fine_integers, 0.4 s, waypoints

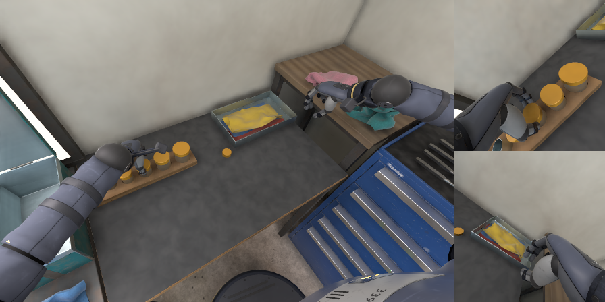R 559 -252 214, 21 4 -98, 96 19 21, 23, tips 15 28 125, 24 66 126, 6 65 125, -10 40 66, -21 39 60. L 604 300 69, 2 -7 -100, -100 1 -3, 37, tips 15 -19 124, 24 -71 125, 6 -72 125, -10 -43 56, -22 -42 51. Base. Camera 170 213 665, 55 -26 -80, -33 -94 8
55932,-25224,21364,19023,23169,2471,2251,1502,2789,12454,2403,6581,12580,625,6499,12512,-1022,4032,6602,-2112,3865,5976,60385,29954,6868,21847,-22085,1061,3743,1515,-1936,12444,2406,-7114,12529,638,-7245,12465,-1032,-4286,5581,-2209,-4195,5069,0,0,0

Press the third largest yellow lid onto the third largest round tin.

55931,-25221,21359,19023,23169,2468,2267,1456,2737,12415,2403,6575,12581,627,6494,12515,-1027,4038,6593,-2080,3856,5984,60375,29972,6841,21849,-22079,1057,4224,1495,-1616,12455,2438,-7457,12547,648,-7592,12509,-1069,-4235,5565,-2139,-4112,5110,0,1,-1
